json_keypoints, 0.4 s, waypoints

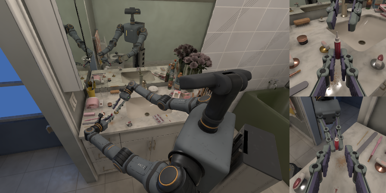R 667 -132 148, 8 88 -47, 100 -9 0, 28. L 667 -72 99, 17 -95 -26, -98 -17 0, 9. Camera 94 393 865, 40 -67 -62, -84 -54 4
{"right": {"points": [657.8, -237.0, 204.0, 643.0, -129.5, 147.5, 691.2, -133.7, 147.5]}, "left": {"points": [647.2, 41.8, 130.7, 653.1, -74.7, 99.2, 681.3, -69.8, 99.2]}}

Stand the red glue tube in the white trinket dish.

{"right": {"points": [659.6, -198.9, 188.5, 644.8, -91.2, 132.2, 693.0, -95.4, 132.2]}, "left": {"points": [647.2, 42.1, 130.6, 657.3, -73.8, 99.2, 677.2, -70.3, 99.2]}}
